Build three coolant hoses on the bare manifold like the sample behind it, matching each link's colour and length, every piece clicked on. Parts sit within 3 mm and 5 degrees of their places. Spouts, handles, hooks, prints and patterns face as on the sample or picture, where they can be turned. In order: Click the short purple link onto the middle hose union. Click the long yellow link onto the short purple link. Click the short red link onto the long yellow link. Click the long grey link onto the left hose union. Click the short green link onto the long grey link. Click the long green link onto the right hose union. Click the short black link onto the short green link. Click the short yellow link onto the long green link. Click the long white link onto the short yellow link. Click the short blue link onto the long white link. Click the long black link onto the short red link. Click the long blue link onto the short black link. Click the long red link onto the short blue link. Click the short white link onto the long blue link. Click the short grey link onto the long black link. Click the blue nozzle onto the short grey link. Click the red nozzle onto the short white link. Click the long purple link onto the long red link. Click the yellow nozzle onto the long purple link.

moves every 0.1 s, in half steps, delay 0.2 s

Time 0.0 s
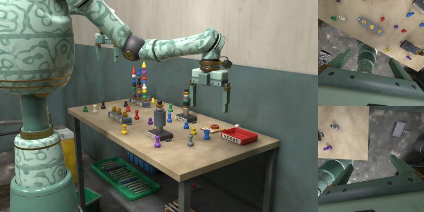C515 R541573507499600500578501437110e478524541 L439547638501600500578500438110e372477664

hold
B501500500
B505501500
R500500500 L500500500 B510501499
B515502498
B519502498
B523503498
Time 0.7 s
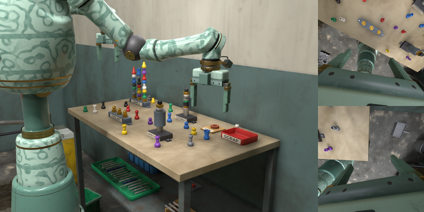C515 R542573509499600500578501437110e479524543 L440547640501600500578500438110e374477666

B525503498
B527504497
B527504497
B527504497
B526503498
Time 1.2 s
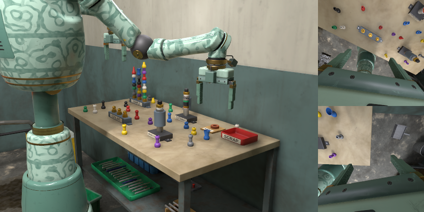C515 R549573519499600500577501437110e485524552 L447547650501600500578500437110e381477676

L498498499 B525503498
B522503498
R498498499 B518502498
B513501499
B508501499
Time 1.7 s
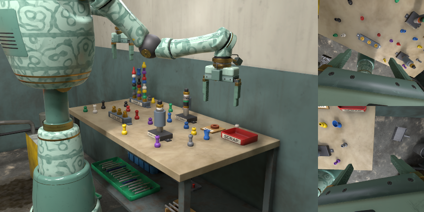C515 R555573528499600500577501436110e492524562 L455547661500600500577500436110e389477687

hold
hold
hold
hold
hold
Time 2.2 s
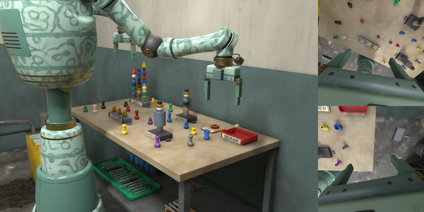C515 R556573530499600500577501436110e494524565 L456547663500600500577500436110e391477691

hold
Re507490514
R500498497e517472533
Re526456543
R502498501e529448543
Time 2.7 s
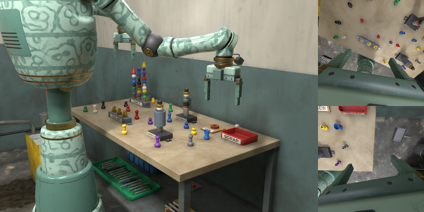C515 R556573530499600500577501436110e495523566 L456547663500600500577500436110e391477691

R500498500e529444540
Re529444533
hold
R500498500e506484508
Re502494504
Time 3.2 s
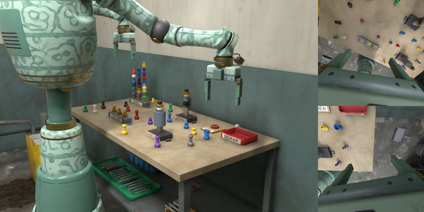C515 R556573530499600501577501436110e502510576 L457547663500600500577500436110e391477691

hold
hold
hold
R498506499 L498506499
R498520499e497522500 L498520499e503510500
R500534500e499538502 L500534500e504522501
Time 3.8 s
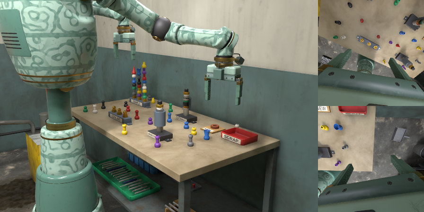C515 R557573530499600500577501436110e503508577 L457547663501600500577500436110e391477691

R500546500e499550502 L500546500e504536501
R500554500e497552500 L500554500e504542501
R500554500e497552500 L498554499e504544501
R498546499e500548503 L497546500e503540503
R498544499e500548503 L500544500e503540503
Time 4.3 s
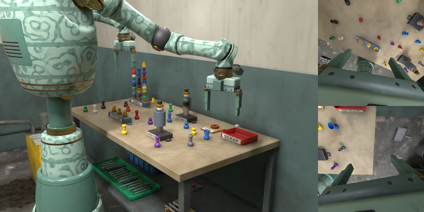C515 R557584530499600500577501436110e503518577 L457558663500600500577500436110e392484691

R498544499e500546503 L500544500e503540503
R500542500e500546503 L500542500e503540503
R500542500e502544504 L498542499e503538503
R500542500e502546504 L498542499e505538504
R498544499e502548504 L498544499e505538504
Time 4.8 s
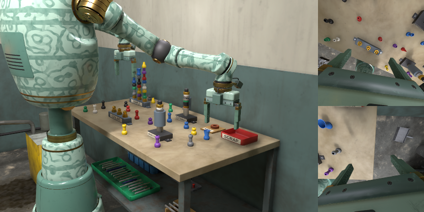C515 R557596530499600500577501436110e503530577 L457570663501600500577500436110e393495691

R498542499e500548506 L500542500e503538505
R500536500e503544508 L500536500e503532505
R500522500e503532508 L500522500e503520505
L497508500e503506503
hold
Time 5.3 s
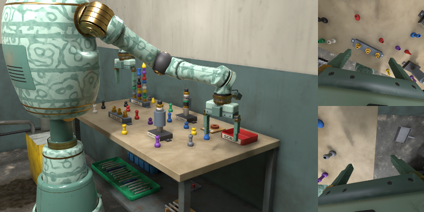C515 R557607530499600500577501436110e504543578 L457581663501600500577500436110e394504693

hold
hold
hold
L500500500
R500498500 L500498500
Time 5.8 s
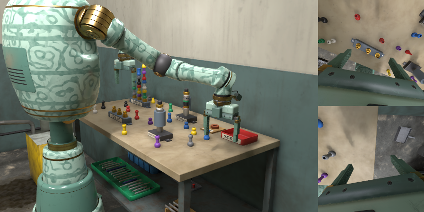C515 R556607530499600500577501436110e504545579 L456581663500600500577500436110e394505693

Re500504506 Le500502503
Re505510510 Le500506503
Re507516514 Le500510506
Re510516513 L500498500e499510507
Re511518515 Le499510507
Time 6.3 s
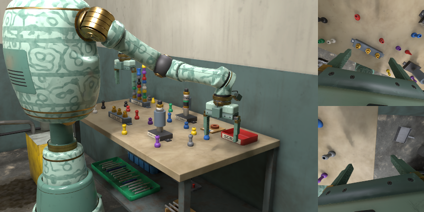C515 R556607530499600500577501436110e505546579 L456581663501600500577500436110e394506693

R498496499e513518516 Le499512507
Re513518516 Le499514507
R500498500e514518515 Le499514507
Re514518515 Le501512508
Re517518514 Le502514507
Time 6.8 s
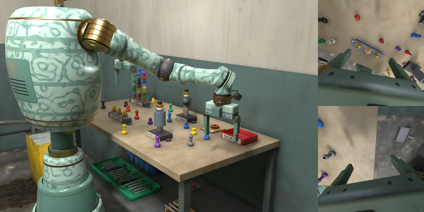C515 R556606530499600500577501436110e508550583 L457581663501600500577499436110e394509695

Re515514513 Le500514506
R498500499e514512512 Le500512506
R498500499498502499500e511510509 L498500499e502510504
R498502499e508508507 L498502499e500508503
R500502500500500500500e505506504 Le502506501
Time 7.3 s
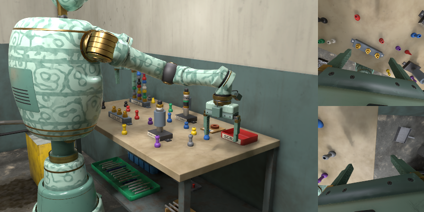C515 R556607530499600500577501436110e512554586 L457581663501600500577500436110e394512697

hold
R498500499
hold
hold
hold
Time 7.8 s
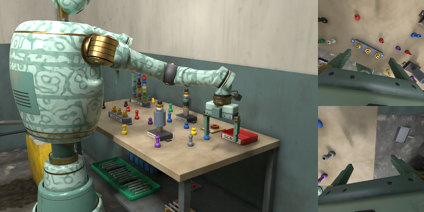C515 R556607530499600500577501436110e513555587 L456581663501600500577500436110e394513697

L513510488500506500460
L529522475500512500460
L547534461500520500460
L557540452500524500474
L564544447500528500500
L568546443500528500500
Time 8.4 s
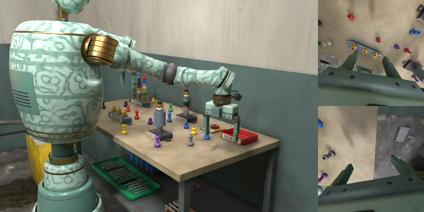C515 R556607530499600500577501436110e513556587 L462585659500600500572500430068e400517694

L569548441501528498500
L569550441500528497500
L564554444500528497500
L557556449498528499500
L541556464501524498500
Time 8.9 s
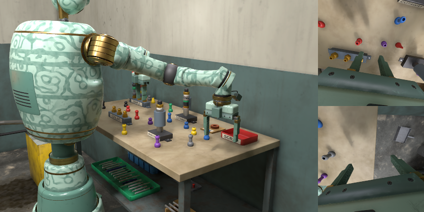C515 R557607530499600500577501436110e513556588 L479597644499600500553500415044e417529679

L524550478501520498500
L509530492500512497500
hold
L500500500
L500500500500500500500
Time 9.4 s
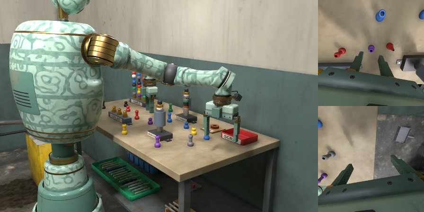C515 R557607530499600500577501436110e513556587 L489610636499600500535500406044e425540666

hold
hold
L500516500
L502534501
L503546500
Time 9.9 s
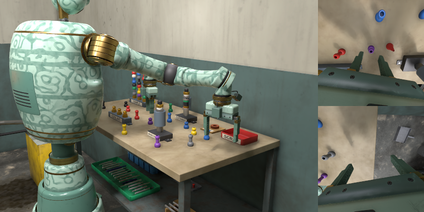C515 R557607530499600500577501436110e513556587 L489610636500600500535500406044e425540666

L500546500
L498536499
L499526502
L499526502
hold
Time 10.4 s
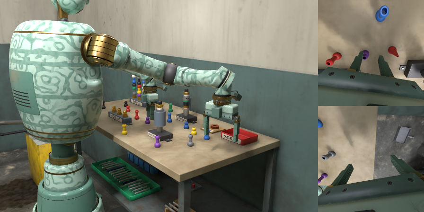C515 R556607530499600500577501436110e513556587 L489618636500600500535500406044e425545662

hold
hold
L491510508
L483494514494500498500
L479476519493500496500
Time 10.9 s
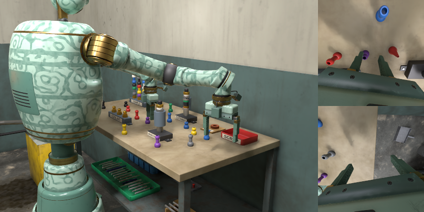C515 R556607530499600500577501436110e513556587 L489618636499600502535502406044e425545661

L480464517
L487472510
L496488502
R501500498
hold
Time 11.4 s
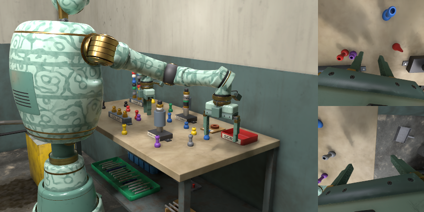C515 R556607530499600500577501436110e513556587 L485613640501600499535499406044e421542671

hold
L496498502500508500500
L493498505500518500500
L489498509500528500500
L488498511500534500500
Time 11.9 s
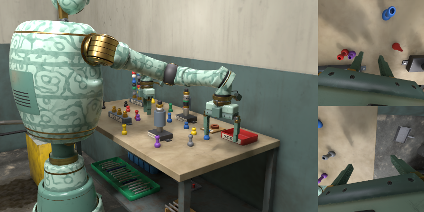C515 R557607530499600500577501436110e513555587 L485613640501600499533498406044e421542671

L487496512500538500500
L487496512500540500500
L485496514500538500500
L485496514500538500500
L485496514500540500500
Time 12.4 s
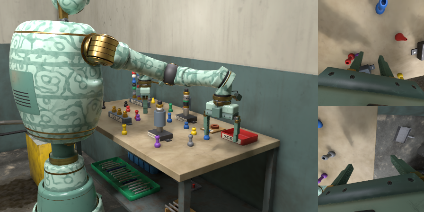C515 R557607530499600500577501436110e513555587 L483612643500600498503498400044e418543675

L484496513500540500500
L485496511501538498500
L485496514501538498500
L485496514500538500500
L485496514502538501500
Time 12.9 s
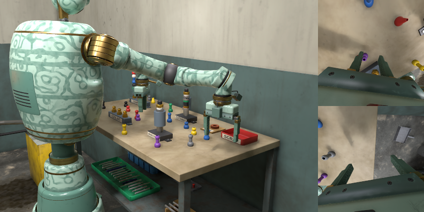C515 R557607530499600500577501436110e513555587 L479611647500600499468499405044e415544679

L485496511502540501500
L487496512500540500500
L487496512500538500500
L487496512500538500500
L488496511500534500500
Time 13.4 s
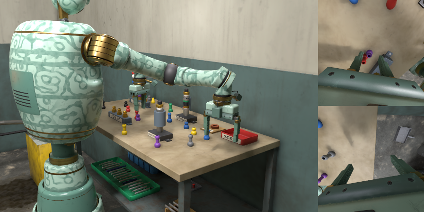C515 R557607530499600500577501436110e513555587 L475610650500600499437499422044e411545682

L491496508500528500500
L495498503500516500500
hold
hold
hold
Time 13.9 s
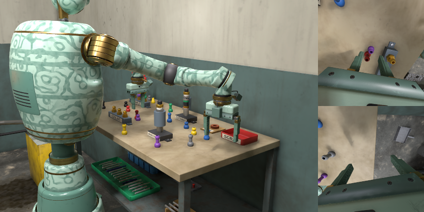C515 R557607530499600500577501436110e513556587 L473609652500600499419500442044e409546685

L497520500
L497538500
L497548500
L500544500
L498536499
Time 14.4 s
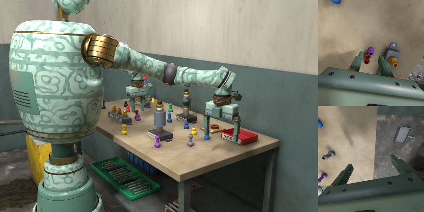C515 R557607530499600500577501436110e513556587 L473615653500600499419499442044e409548684

L498522499
hold
L500502500
hold
hold
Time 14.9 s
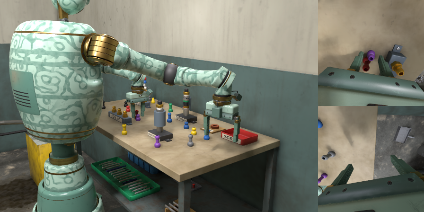C515 R557607530499600500577501436110e513556587 L473621653500600499419500442044e408553682

hold
hold
L498498499
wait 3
L498498499500500500460
L498498499500500500460
L498500499501500498460
L499500502501500498482
L499500502500500500500
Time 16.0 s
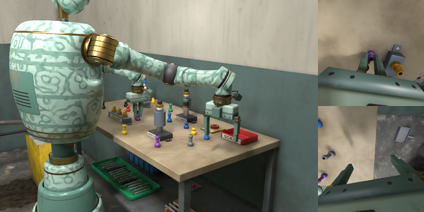C515 R557607530499600500577501436110e513556587 L473621652500600500419500442018e408553682

hold
L498490499500504500500
L498470499500510500500
L494446500500520500500
L490426502500528500500
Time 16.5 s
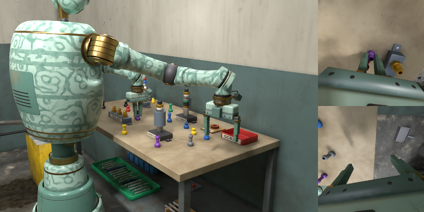C515 R557607530499600500577501436110e513556587 L472620652500600500418500443018e408553683

L472424502500532500500
L448434505500534500500
L426454510499534502500
L411468511499534502500
L416480509500532503500
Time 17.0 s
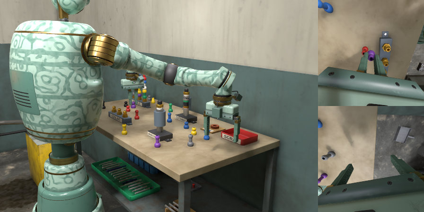C515 R557607530499600500577501436110e513556587 L465603653501600500406501467018e404543690

L428486507500530503500
L454492505500520503500
L477496502500510500500
hold
hold
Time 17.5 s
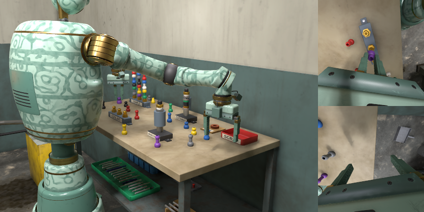C515 R557607530499600500577501436110e513556587 L448599655500600500401500490018e391540699

hold
L503522497
L504542495500500503500
L501544496
L500532497
L498524499
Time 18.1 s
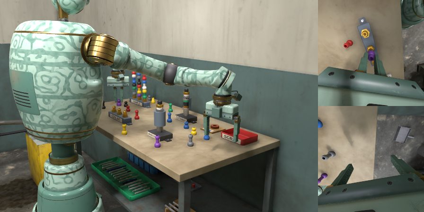C515 R557607530499600500577501436110e513556587 L448603655499600500400499491018e391543698

L497520500
L498512499
hold
hold
L499506502494500500500
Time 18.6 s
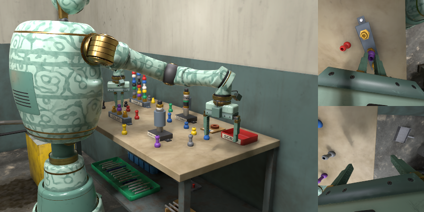C515 R556607530499600500577501436110e513555587 L448608655500600500400500491018e391547698

L499506502491500498500
L497514503493498499500
L496520502
L496522502
hold
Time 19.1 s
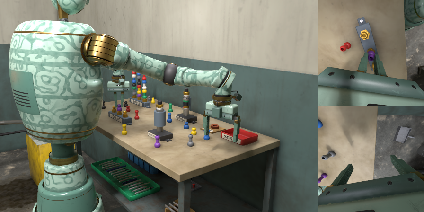C515 R556607530499600500577501436110e513556587 L448608655500600496400500490018e389548698

L497514500
L498508499
hold
hold
hold
